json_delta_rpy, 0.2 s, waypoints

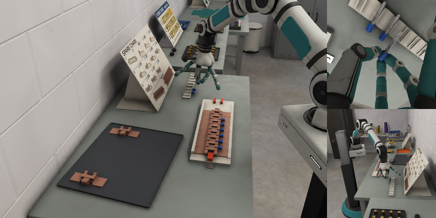R 314 -618 56, 10 -1 -99, -59 -80 -5, 10, tips 0 -13 147, 110 -36 132, 8 10 147, -7 10 147, -107 -35 133. Base. Camera 632 745 703, -9 -86 -50, -99 11 -2

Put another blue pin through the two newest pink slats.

{"arm": {"position": {"x": -19.3, "y": 51.8, "z": 1.0}, "rotation": {"roll": 0.1, "pitch": 0.4, "yaw": 0.0}, "grip": 0.00, "thumb": {"thumb_x": 0.0, "thumb_y": 2.2, "thumb_z": -1.6}, "index": {"index_x": 0.6, "index_y": -0.3, "index_z": -0.6}, "middle": {"middle_x": -2.0, "middle_y": -1.5, "middle_z": -1.3}, "ring": {"ring_x": 1.7, "ring_y": -1.5, "ring_z": -1.2}, "little": {"little_x": 0.5, "little_y": 0.1, "little_z": 0.4}}}
